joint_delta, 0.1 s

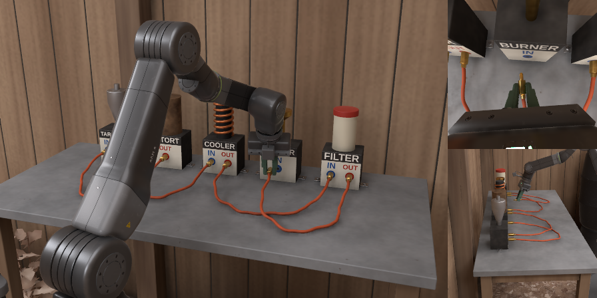R joints -14 44 66 11 50 -27, 707 131 64, 31 22 -92, 59 -81 0, 14. Torso joints 345. Base. Camera -312 -729 589, 66 68 -33, 71 -70 -1

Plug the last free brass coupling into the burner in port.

R491531472466481595486 B500500500
